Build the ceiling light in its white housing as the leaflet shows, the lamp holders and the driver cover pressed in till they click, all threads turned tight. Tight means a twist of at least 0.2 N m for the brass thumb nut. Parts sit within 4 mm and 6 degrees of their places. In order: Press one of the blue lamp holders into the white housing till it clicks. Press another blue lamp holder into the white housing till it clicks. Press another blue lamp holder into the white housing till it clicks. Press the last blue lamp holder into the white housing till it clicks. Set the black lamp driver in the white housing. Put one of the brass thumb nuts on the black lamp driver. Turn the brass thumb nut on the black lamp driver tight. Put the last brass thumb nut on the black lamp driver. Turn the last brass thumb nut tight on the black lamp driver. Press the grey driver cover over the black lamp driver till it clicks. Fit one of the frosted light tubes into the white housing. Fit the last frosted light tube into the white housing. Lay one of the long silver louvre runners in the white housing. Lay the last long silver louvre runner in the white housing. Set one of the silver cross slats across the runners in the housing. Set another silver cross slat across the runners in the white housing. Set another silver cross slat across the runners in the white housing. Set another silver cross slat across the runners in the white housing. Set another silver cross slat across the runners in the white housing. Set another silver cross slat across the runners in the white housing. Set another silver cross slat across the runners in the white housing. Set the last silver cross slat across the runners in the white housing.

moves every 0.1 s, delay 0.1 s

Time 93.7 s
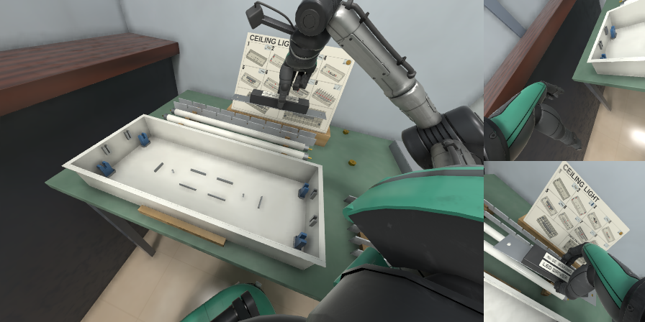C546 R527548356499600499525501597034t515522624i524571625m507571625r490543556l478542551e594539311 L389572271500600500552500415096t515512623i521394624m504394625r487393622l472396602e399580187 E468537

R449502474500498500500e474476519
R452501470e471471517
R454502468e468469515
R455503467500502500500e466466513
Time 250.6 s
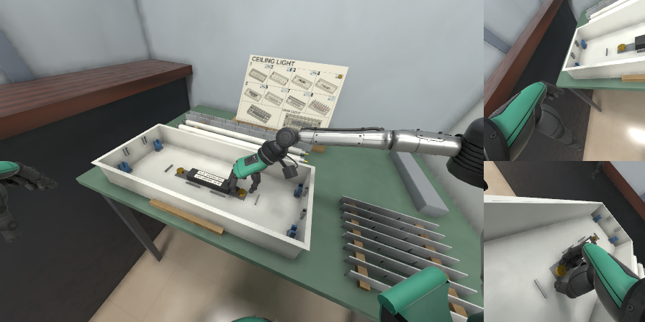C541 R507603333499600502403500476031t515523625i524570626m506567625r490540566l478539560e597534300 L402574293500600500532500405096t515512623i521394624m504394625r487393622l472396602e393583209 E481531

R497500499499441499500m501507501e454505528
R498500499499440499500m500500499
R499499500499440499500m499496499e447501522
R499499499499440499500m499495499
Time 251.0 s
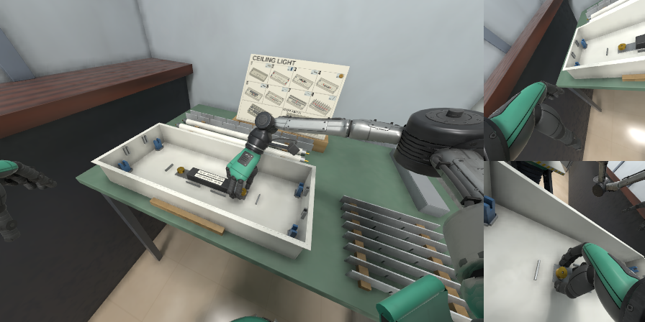C541 R506603332499600502453501412034t515523625i524570625m507574626r490540566l478539560e578535310 L402574293500600500532500405096t515512623i521394624m504394625r487393622l472396602e393583209 E481531

R499499499500440499500e452498512
R499500499500440498500
R499499500500447498500e465495505
R499499499500468498500
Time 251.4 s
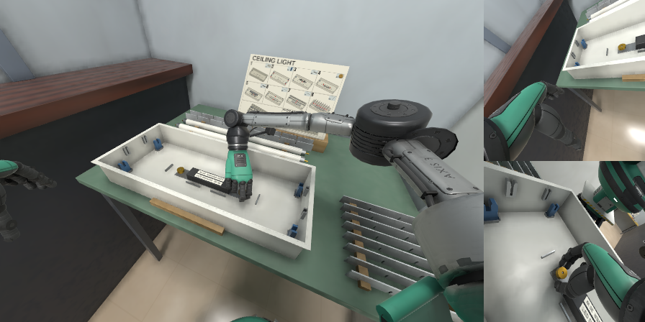C541 R506603332498600501535502407032t515523625i524570625m506570625r490540566l478539560e561535313 L402574293500600500532500405096t515512623i521394624m504394625r487393622l472396602e393583209 E481531

hold
R501500499500498499500
hold
R500500500
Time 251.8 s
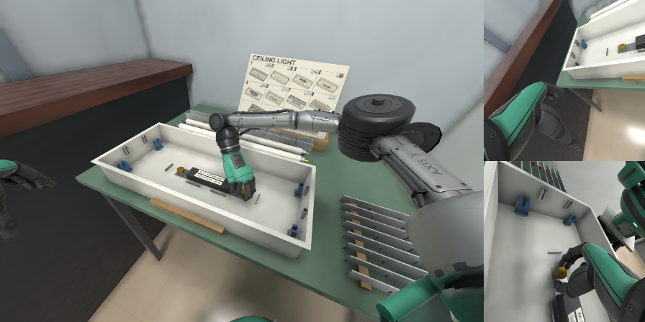C541 R506603332499600501552501415032t515523625i524570625m506570625r490540566l478539560e559534313 L402574293500600500532500405096t515512623i521394624m504394625r487393622l472396602e393583209 E481531

hold
hold
hold
R500500500t500505500i500496500m500496500
R499500501t500506500i500495500m500495500
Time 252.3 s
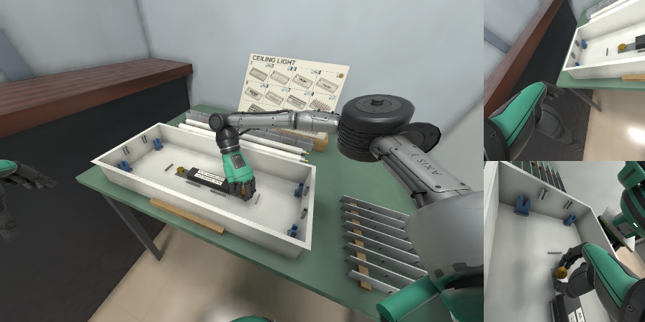C541 R506603332499600501552501415032t515523625i524570625m506570625r490540566l478539560e559534313 L402574293500600500532500405096t515512623i521394624m504394625r487393622l472396602e393583209 E481531

Rt500506500i500495500m500495500
R500500500500504500500t500506500i500494500m500495500
R501501500500523500500t500502500i500499500m500499500
R501501500500544500500t500506498i499497499m500498499r500500499l500500499e524504497
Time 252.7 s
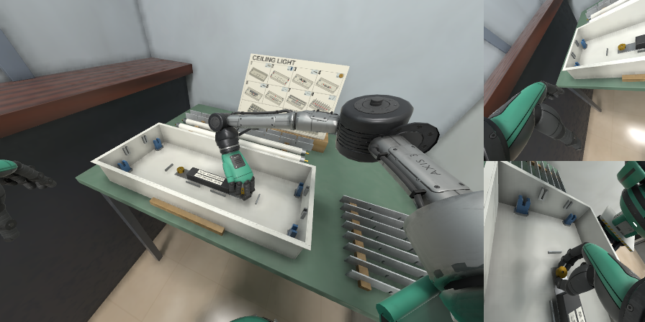C541 R506603332500600501548501412020t515530625i524565626m506565626r490540566l478539560e561535313 L402574293500600500532500405096t515512623i521394624m504394625r487393622l472396602e393583209 E481531

R501501501500556500500t502514495i498493497m500494497r500500497l501500497
R501500500500558501500t503521492i498489496m500490495e543501491
R502499499500558501500t503519493r500500497l501501497
R502499499500558501500i498489497m499490496r500500497l501501497e551497482
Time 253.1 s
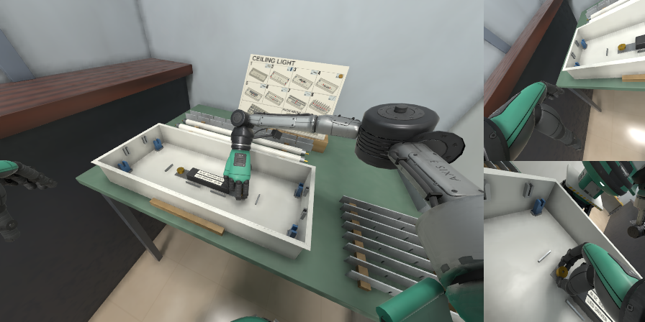C541 R506604333500600501472501404017t515532624i524564625m506564624r490540563l479539557e577536310 L402574293500600500532500405096t515512623i521394624m504394625r487393622l472396602e393583209 E481531

R502499499500558501500r500500497
R501498499500558501500r500500497l500500498
R501499499500556501500r500500497l500500498e541491474
R501499499501554501500
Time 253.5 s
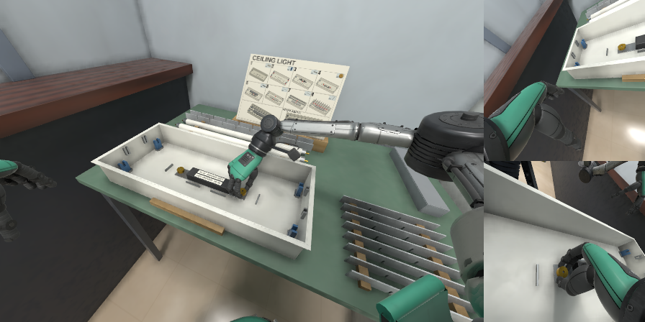C541 R506604332500600500410501456016t515532624i524564625m505564624r490540560l479540554e596534301 L402574293500600500532500405096t515512623i521394624m504394625r487393622l472396602e393583209 E481531

R501499499501548500500m500491497r500501498l500501498
R500500500500542500500
R499501501499539499500t508517495
R499501501499538499500m498488494r499501499l500501499
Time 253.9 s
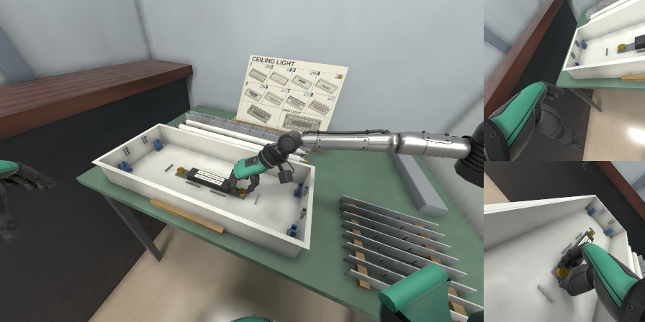C541 R507603332498600501402498519016t512534623i524564625m507566627r490541557l479540552e604531294 L402574293500600500532500405096t515512623i521394624m504394625r487393622l472396602e393583210 E481531

R499501501499537498500
R499500500499537498500
R499500499500539498500t502518494i498488496r500502499
R499500500500545499500
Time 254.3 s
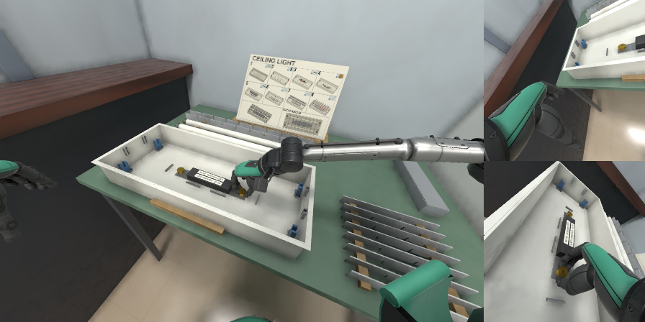C541 R507603332499600500425499567016t517533624i524564626m505564625r490541557l478541551e603531294 L402574293500600500532500405096t515512623i521394624m504394625r487393622l472396602e393583209 E481531

R499500500500550499500
R498500500501554499500e460498529
R498499501501556499500
R498499501501558499500e446501529
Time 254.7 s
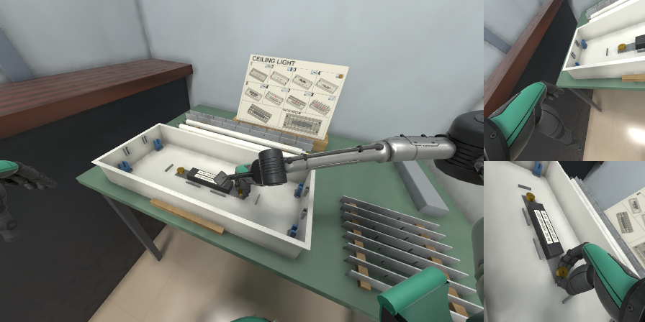C541 R506603332499600500488500599016t516533624i525563625m505564625r490543556l478541551e590531305 L402574293500600500532500405096t515512623i521394624m504394625r487393622l472396602e393583209 E481531

R498499501500558498500
R498499501500558498500e448509519
R498499500500553498500e455506513
R499499500501533498500
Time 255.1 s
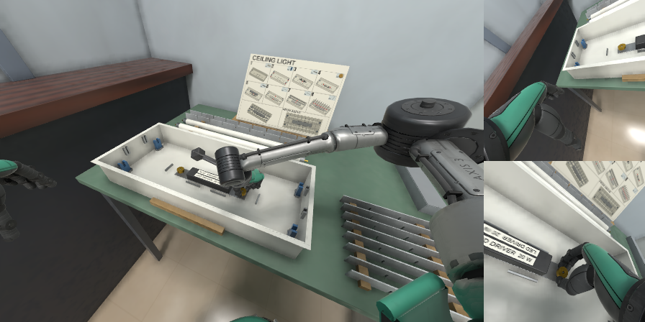C541 R506603332498600500565501576016t515533624i524563625m505564625r490543556l478541551e570534312 L402574293500600500532500405096t515512623i521394624m504394625r487393622l472396602e393583209 E481531

R499499500500512499500
hold
hold
R500499500500500499500t502513496i498493498m501493497
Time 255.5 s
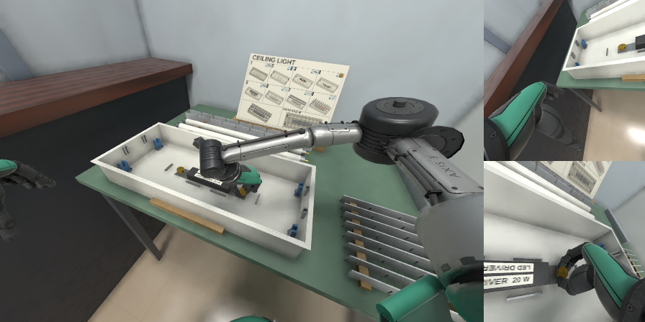C541 R505603332499600501579501562016t515533624i524563625m505564625r490543556l478541551e567534313 L402574293500600500532500405096t515512623i521394624m504394625r487393622l472396602e393583209 E481531

Rt501504499i499498499m500498499
Rt500499500i500501500m500501500
R500498500t500499500i500501500
Rt500498500i500501500m500501500
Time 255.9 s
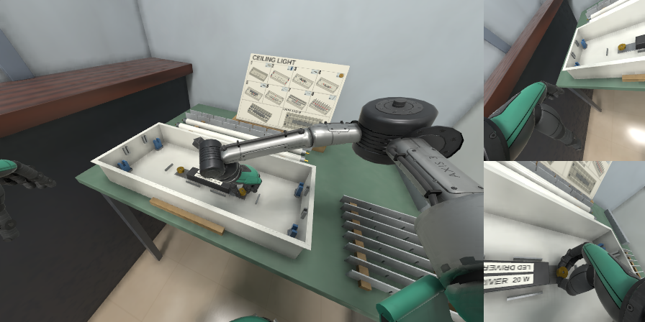C541 R505603332500600501579500562019t514531624i525565625m505566625r490543556l478541551e567534313 L402574293500600500532500405096t515512623i521394624m504394625r487393622l472396602e393583209 E481531

Rt500498500i500502500m500502500
Rt500494500i500505500m500505500r500499502l500499501
Rt501494500m501506500r500498504l500499503
Ri499503500m501503500r500497505
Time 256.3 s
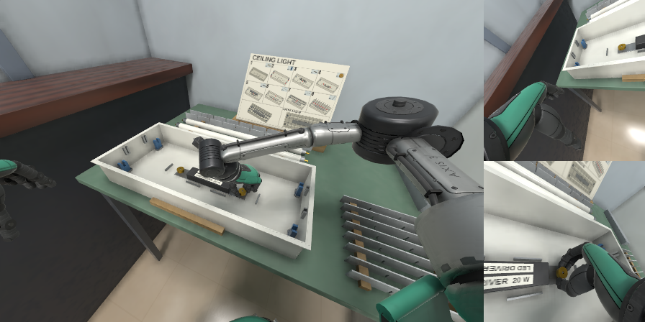C541 R505603332500600501579500562027t514527624i525568625m505569625r490542557l478541552e567534313 L402574293500600500532500405096t515512623i521394624m504394625r487393622l472396602e393583209 E481531

Rm501500500r500499506l501499505
R500500500500496500500
R501500500500479500500m500499500r500500504l500500503e514492496
R502500500500462500500l500500502
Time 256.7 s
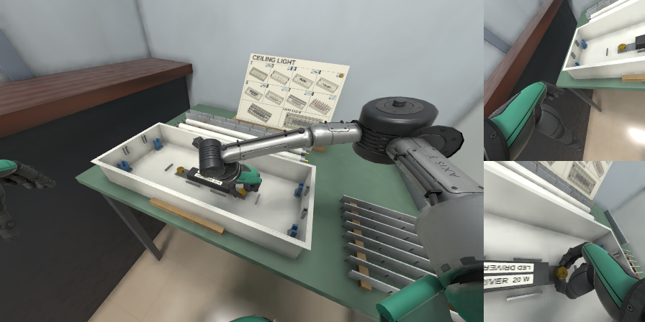C541 R505603332500600501575500566032t515524624i524570625m506571625r490541564l479540557e569533312 L402574293500600500532500405096t515512623i521394624m504394625r487393622l472396602e393582209 E481531

R502499500500454500500r500500502l500500502
R502500499500453500500r500500501e541493486
R501499500500452501500
R500499500500456501500
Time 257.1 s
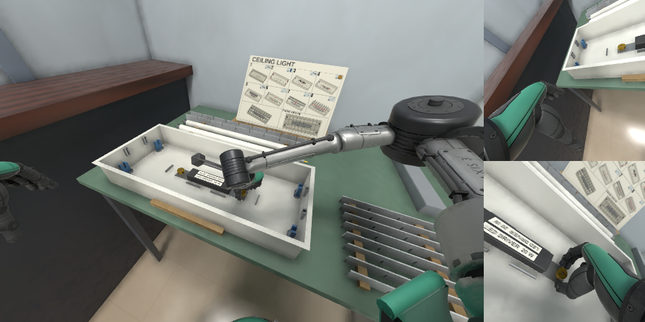C541 R506603332500600501520499598032t515524624i524570625m506570625r490540566l478540559e585530307 L402574293500600500532500405096t515512623i521394624m504394625r487393622l472396602e393583209 E481531

R500499499500473501500e526499486
hold
hold
R500500500500500500500
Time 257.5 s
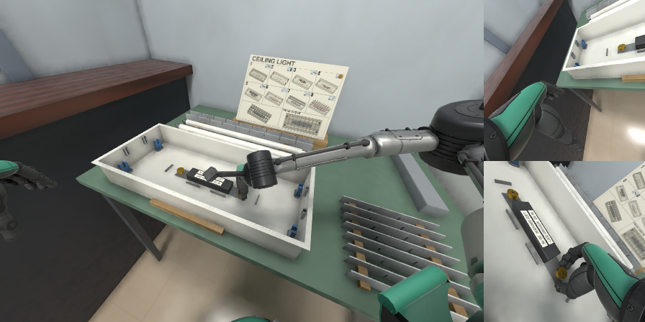C541 R506603332499600501488499599032t515524624i524570625m506570625r490540566l478540559e591530303 L402574293500600500532500405096t515512623i521394624m504394625r487393622l472396602e393583209 E481531

hold
hold
hold
hold
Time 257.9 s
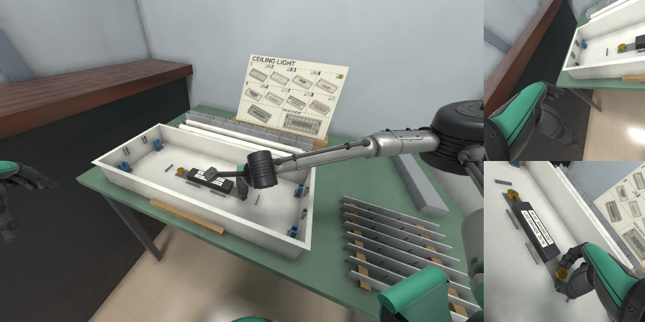C541 R506603332500600501488499599032t515524624i524570625m506570625r490540566l478540559e591530303 L402574293500600500532500405096t515512623i521394624m504394625r487393622l472396602e393583209 E481531

Rt500503500i500496500m500497500
R500500499t500508500i500491500m500491500
Rt500504499i500498499m500498499
R500501499t501518495i499492497m500492497r500500498l501500499
Rt503531487i498485494m499485493r500500497l501500497
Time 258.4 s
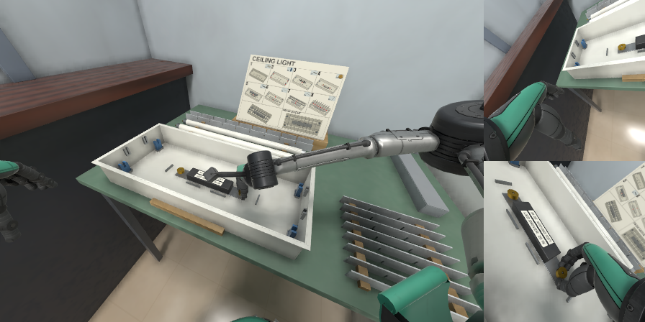C541 R506603332500600501488499599021t515529624i524565625m506566625r490540566l478540559e591530303 L402574293500600500532500405096t515512623i521394624m504394625r487393622l472396602e393583209 E481531

R500500500500501500500t504534485i498482494m499483493
R500499500500508500500m499483492r500500497l500500498
R500499500500516500500t504534484i497483494m500482492r500500497l500500498
R499499500500520500500l500500498
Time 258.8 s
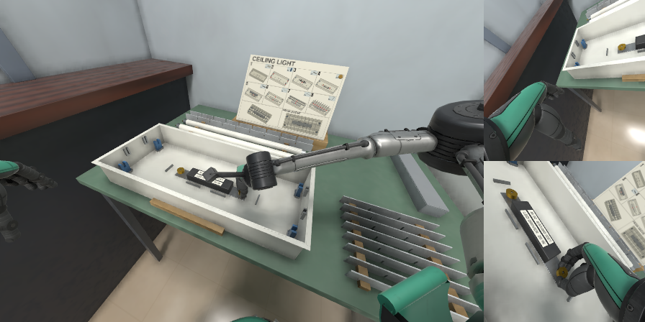C541 R506604332499600500495499600015t515533623i525563624m505563624r490540562l479540556e589531305 L402574293500600500532500405096t515512623i521394624m504394625r487393622l472396602e393583209 E481531

R499500501500520500500t504531485m501485493r500500497l501501498e480498510
R499500501500520500500t505528488i497486495m500486494l500501498
R500499500500519499500t506532485i497484494m500484493r500501497l500501498
R500499500500512499500t508536482i497482493m499482492l500500498
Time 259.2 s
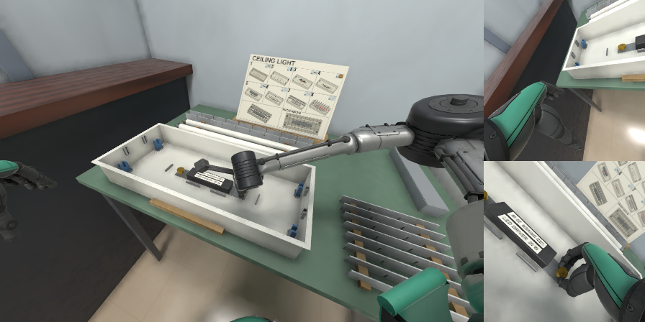C541 R506603332499600501524500597015t513533623i524562624m506564624r490540559l479541553e581530309 L402574293500600500532500405096t515512623i521394624m504394625r487393622l472396602e393583209 E481531

R500500500500505500500t507535483r500501498l500501498
Rt507528488i497487495m500486494
Rt507526489i496488496m501488495r499501499
hold
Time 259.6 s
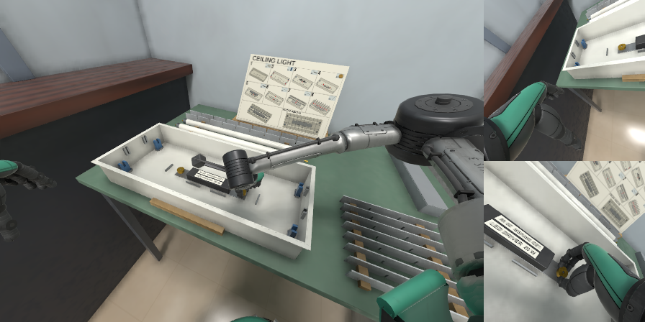C541 R506603332499600501532500595015t513533623i525562624m505563624r490541557l478542551e580531309 L402574293500600500532500405096t515512623i521394624m504394625r487393622l472396602e393583209 E481531

Rt506530486i496485494m501486493r500501499
R500500500500504500500t507536482i497481492m501483492r500502499
R500500500500512500500t507537480i497480491m500482491
R499500500500518500500t506531485i497483493m500485493
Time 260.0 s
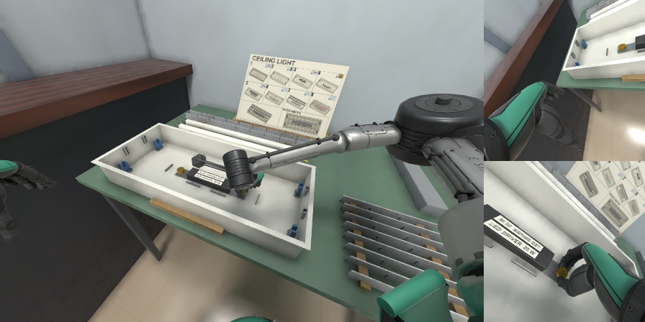C541 R506603332499600501535500594015t514533623i525562625m506563624r490543556l478542551e578531310 L402574293500600500532500405096t515512623i521394624m504394625r487393622l472396602e393583209 E481531

R499500501500520500500t506530487i496485495m500486494
R499499501500521500500t507527488i496486495m500487494e483501505
R499499500500521500500t508531485i496484494m499485493
R499500500500521500500t509534484i496483493m499483492
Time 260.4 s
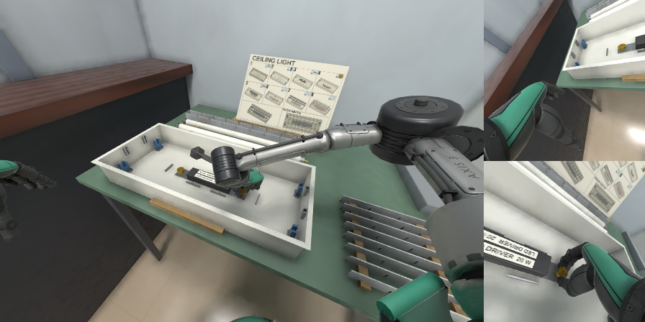C541 R505604332499600501561500579015t513533623i525562625m506564625r490543556l478542551e571533312 L402574293500600500532500405096t515512623i521394624m504394625r487393622l472396602e393583209 E481531

R499500500500520500500t509534483i496482493
R500499500500516500500t509531486i496483494m500484493
Rt509534483i496482493m500483492
hold
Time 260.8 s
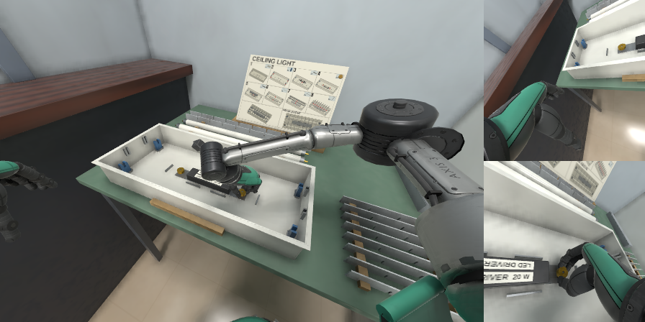C541 R505604332499600501579500562015t513533623i525562625m505564625r490543556l478542551e567535313 L402574293500600500532500405096t515512623i521394624m504394625r487393622l472396602e393583209 E481531

Rt510533484
hold
R500499500t505517494i497491497m501491497
R500499500500501500500t499500500i500499500m500499500
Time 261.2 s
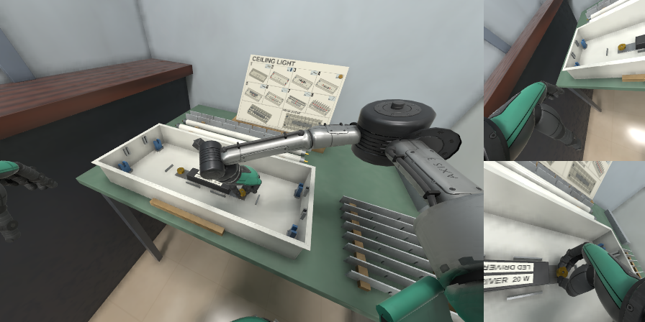C541 R505604332499600501578500562014t513533623i525562625m505563624r490543556l478542551e567535313 L402574293500600500532500405096t515512623i521394624m504394625r487393622l472396602e393583209 E481531

Rt500499500i500501500m500501500
Rt500499500i500502500m500501500
Rt501499500i500502500m500502500
R500499500t501498500i500502500m500502500
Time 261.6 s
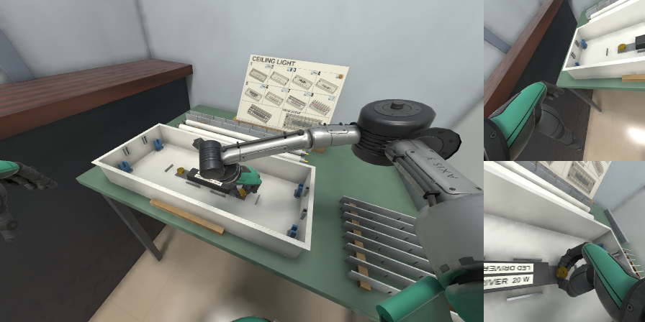C541 R505603332499600501579500561020t513531623i525565625m505566625r490543556l478542551e567535313 L402574293500600500532500405096t515512623i521394624m504394625r487393622l472396602e393583209 E481531

Rt501493500i499506500m500506500r500498504l500498502
Rt501494501i499506500m501506500r500499503l501497503
Rt501495501i499503500m501503500r500498507l501498505
Rt501498501m501499500r500500504
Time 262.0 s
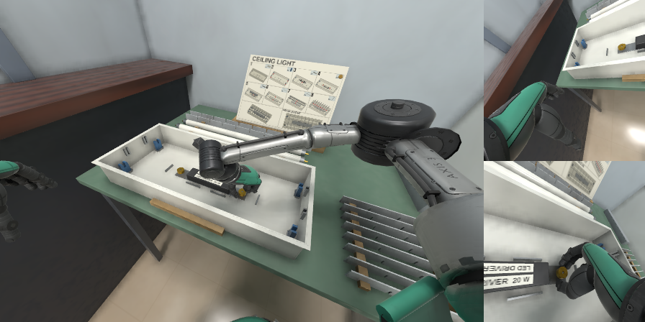C541 R505603332499600501579500561032t514524624i524571625m506572625r490542560l479539554e567535313 L402574293500600500532500405096t515512623i521394624m504394625r487393622l472396602e393583209 E481531

R500500500500488500500r500500504l500500503
R501500501500466500500t501500500r500500502e524489494
R502499500500449500500r500500502l500500502
R502499499500443500500
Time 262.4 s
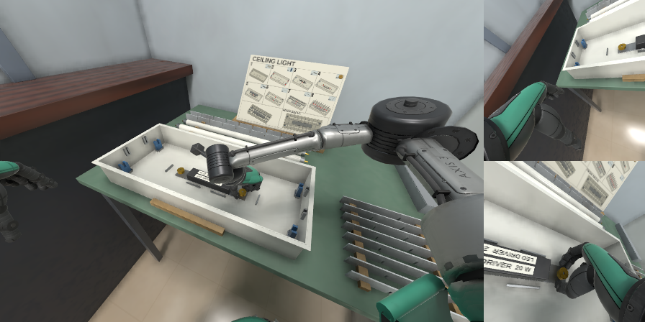C541 R505604333499600501548500588032t515524624i524570625m506570625r490541564l478539557e576532310 L402575294500600500532500405096t515512623i521394624m504394625r487393622l472396602e393583209 E481531

R502500498500442500500r500499501l500500502e552494478
R502500499500442500500r500499501
R501499499500442501500r500499501
R501499500500443501500e540499471
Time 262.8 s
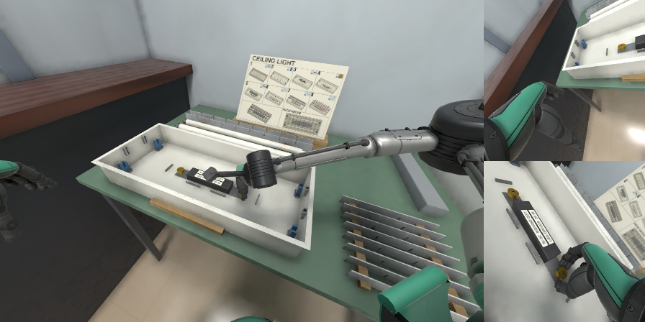C541 R506603332500600500467500595031t515524624i524570625m506570625r490540565l478539559e596531300 L402574293500600500532500405096t515512623i521394624m504394625r487393622l472396602e393583209 E481531

R501499500500447501500r500500501
R501499500500455501500e515494486
R500499501500462501500
R499499501500470502500
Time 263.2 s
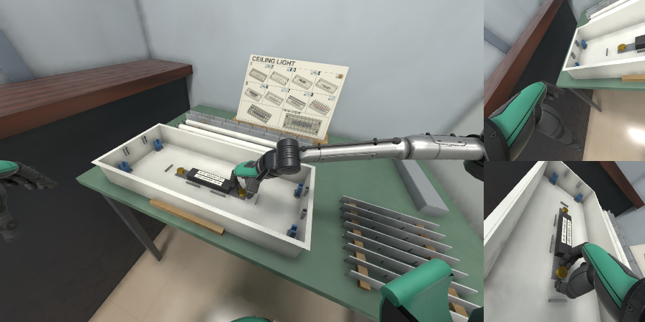C541 R506604332501600501416500554030t515524624i524570625m505567625r490540566l478539559e603529294 L402574294500600500532501405096t515512623i521394624m504394625r487393622l472396602e393583209 E481531

R499500501500483502500m501504501
Rm501506501
R498500500499499500500
Rm502508502
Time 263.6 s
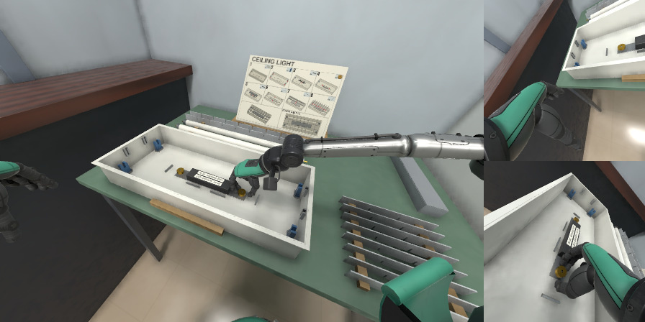C541 R507603333499600501409498541029t515524624i524570625m506565624r490540566l478539559e604529294 L402575294500600500532500405096t515512623i521394624m504394625r487393622l472396602e393583209 E481531

Rm502509502
R497500499m502510502
Rm501510502
Rm501511502
Rt500505500i500496500m500500501
R497501499499499499500i500491500m500497501
Rt500505500i500490500m500502501
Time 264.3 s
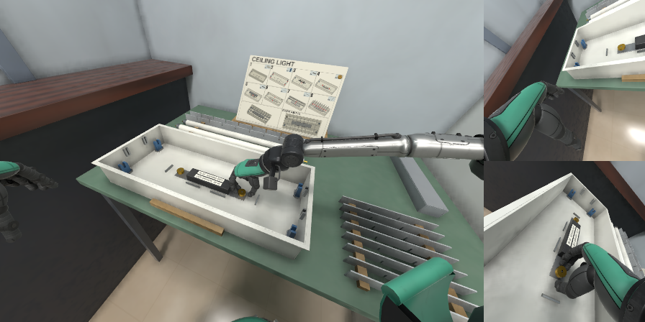C541 R506603333499600501409498541026t515526624i524568625m506565625r490540566l478539559e604529294 L402574294500600500532500405096t515512623i521394624m504394625r487393622l472396602e393583209 E481531

R498502499t500505500i500495500e498502502
Rt500500499i499499500m500502501e500505501
Rt501513496i498493497m500495498r500500499l501500499
R499502499499503499500t503529489i497484494m500486494r500500497l501500497
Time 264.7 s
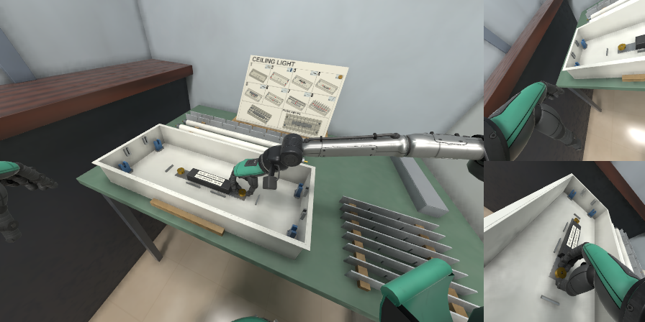C541 R506603332499600501408498540020t515529624i524564626m506563625r490540566l478539559e604530294 L402574293500600500532500405096t515512623i521394624m504394625r487393622l472396602e393583209 E481531

R499502499499511499500t506541479i496477490m499480489
R499501498499517499500m499481491r500500497l501500497
R499501498500520499500t508540479i497478491m500481491r500500497l501501498
R500501500500521500500i499477491r500500497l501501498
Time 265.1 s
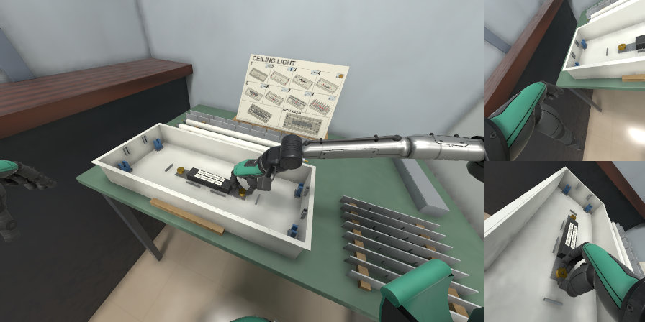C541 R506603332500600501416499555015t511531623i521562625m504561624r490540563l479539556e604530294 L402574293500600500532500405096t515512623i521394624m504394625r487393622l472396602e393583209 E481531

R500501499500522500500t511539480i499478491r500500497l500500498
R500501499499519500500t511536483i499481493m497482492r500500497l500500498
Rt512532486i498484494m497483492l500500498
R500501499500504499500t514528489i498487495m497486493r500501498l500501498
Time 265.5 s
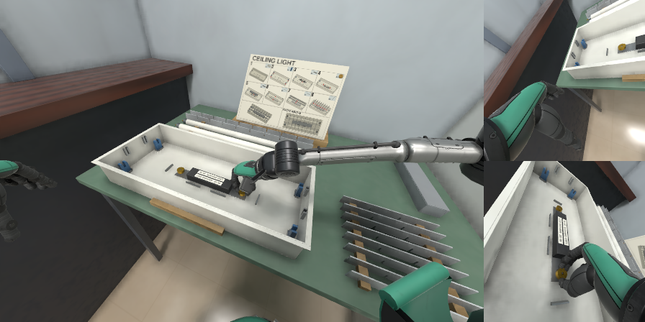C541 R506603332499600501433499575015t508532623i524560625m507562625r490540559l479540553e603531295 L402574293500600500532500405096t515512623i521394624m504394625r487393622l472396602e393583209 E481531

Rt514524491i497489496m499487494
Rt514522492i497490497m498488495r499501498l500501499
R500501499499504500500t513521493i498490497l500501499
R500501499499511500500t513523492r499501499
